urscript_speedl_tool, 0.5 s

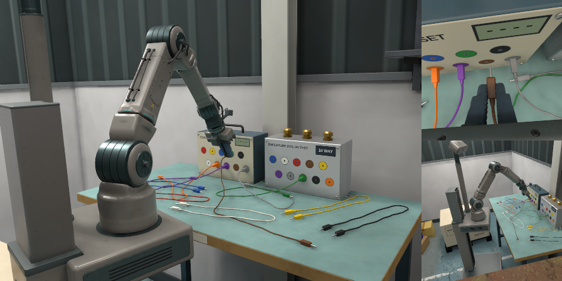R 59 317 1430, 32 87 38, 76 0 -66, 11. Base. Camera 450, -1 18 98, 100 4 0

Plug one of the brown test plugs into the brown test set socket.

speedl(in_tool([-0.040, -0.010, 0.109, 0.03, -0.01, -0.07]), a=5)
rq_move(255)
set_base([0.000, 0.000, 0.000])
